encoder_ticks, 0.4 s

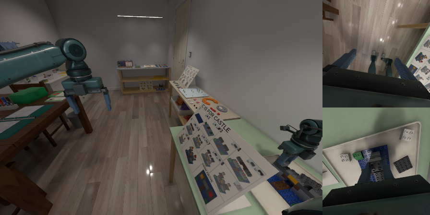R joints 50 94 -71 76 -82 70 -15, 315 -647 90, 0 0 -100, -6 -100 0, 30. L joints 108 31 -90 74 103 -103 44, 533 184 345, 0 0 -100, 0 -100 0, 110. Torso joints 397. Base. Camera 118 -17 569, 85 -16 -51, -19 -98 0
2618,3115,1235,2915,1116,2845,1873,30,3281,2403,1025,2890,3216,871,2552,110,397,0,0,2048

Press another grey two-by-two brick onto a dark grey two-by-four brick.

2608,3101,1226,2899,1121,2827,1866,0,3281,2399,1025,2885,3216,870,2552,110,397,0,0,2048
